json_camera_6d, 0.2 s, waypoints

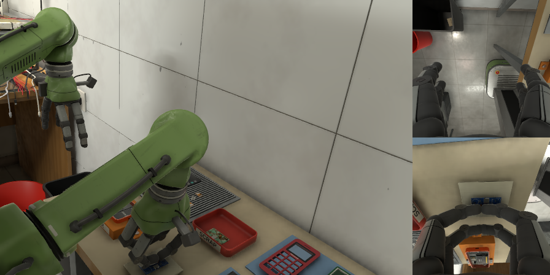R -97 206 628, -23 82 53, -76 19 -63, 0, tips 18 -6 131, 18 7 131, -18 5 130, -18 -5 129. L -358 -11 888, -10 91 40, 68 36 -65, 126, tips 18 74 147, 18 -74 147, -18 -74 147, -18 74 147. Base. Camera 1205, 10 -91 -40
{"right": {"position": [-0.097, 0.206, 0.628], "rotation": [0.609, 0.547, -0.574, -0.757, 0.188, -0.625], "gripper": 0.000, "thumb": [0.018, -0.006, 0.131], "index": [0.018, 0.007, 0.131], "middle": [-0.018, 0.005, 0.130], "ring": [-0.018, -0.005, 0.129]}, "left": {"position": [-0.358, -0.011, 0.888], "rotation": [0.731, -0.206, 0.651, 0.675, 0.357, -0.646], "gripper": 0.126, "thumb": [0.018, 0.074, 0.147], "index": [0.018, -0.074, 0.147], "middle": [-0.018, -0.074, 0.147], "ring": [-0.018, 0.074, 0.147]}, "base": [0.000, 0.000, 0.000]}

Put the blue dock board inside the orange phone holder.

{"right": {"position": [-0.097, 0.203, 0.627], "rotation": [0.609, 0.547, -0.574, -0.757, 0.188, -0.625], "gripper": 0.000, "thumb": [0.018, 0.005, 0.123], "index": [0.018, -0.010, 0.119], "middle": [-0.018, -0.010, 0.119], "ring": [-0.018, 0.010, 0.119]}, "left": {"position": [-0.358, -0.011, 0.888], "rotation": [0.731, -0.206, 0.650, 0.675, 0.358, -0.645], "gripper": 0.126, "thumb": [0.018, 0.074, 0.147], "index": [0.018, -0.074, 0.147], "middle": [-0.018, -0.074, 0.147], "ring": [-0.018, 0.074, 0.147]}, "base": [0.000, 0.000, 0.000]}
